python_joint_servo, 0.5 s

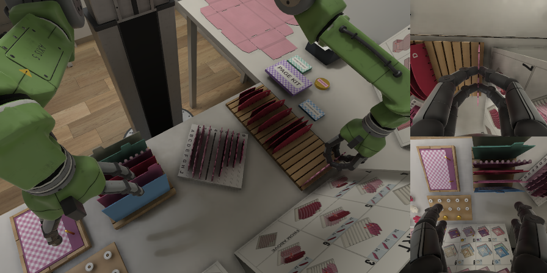R joints 19 -26 86 48 128 138 19, 453 -323 230, 0 0 -100, 0 100 0, 126, tips 18 -74 147, 18 74 147, -18 74 147, -18 -74 147. L joints 7 37 10 33 36 -98 -159, 624 241 70, 0 -10 -99, 100 -1 0, 0, tips 19 5 146, 18 -6 146, -18 -6 145, -18 5 145. Torso joints 841. Base. Camera 643 -239 654, -41 31 -86, 56 83 4
right.servo_j([0.326, -0.456, 1.499, 0.841, 2.225, 2.409, 0.328])
right.gripper.move(0.126)
right.move_thumb(0.018, -0.074, 0.147)
right.move_index(0.018, 0.074, 0.147)
right.move_middle(-0.018, 0.074, 0.147)
right.move_ring(-0.018, -0.074, 0.147)
left.servo_j([0.127, 0.649, 0.182, 0.577, 0.621, -1.702, -2.775])
left.gripper.move(0.000)
left.move_thumb(0.019, 0.005, 0.146)
left.move_index(0.018, -0.006, 0.146)
left.move_middle(-0.018, -0.006, 0.145)
left.move_ring(-0.018, 0.005, 0.145)
torso.move(0.841)
base.move(0.000, 0.000, 0.000)

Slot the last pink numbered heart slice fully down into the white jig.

left.servo_j([0.097, 0.475, 0.430, 0.711, 0.754, -1.982, -2.589])
left.move_thumb(0.019, -0.026, 0.123)
left.move_index(0.018, 0.037, 0.110)
left.move_middle(-0.018, 0.036, 0.111)
left.move_ring(-0.018, -0.036, 0.112)
